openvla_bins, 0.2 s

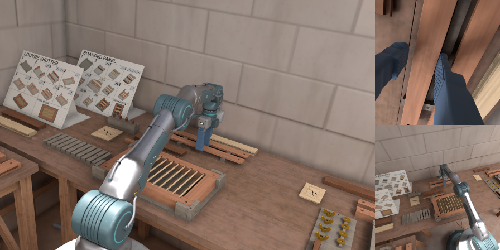R 79 88 1593, -10 91 41, 50 -31 81, 44. Base. Camera 761, 10 -90 -42

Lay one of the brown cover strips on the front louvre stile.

127 132 129 128 128 128 125 128 128 128
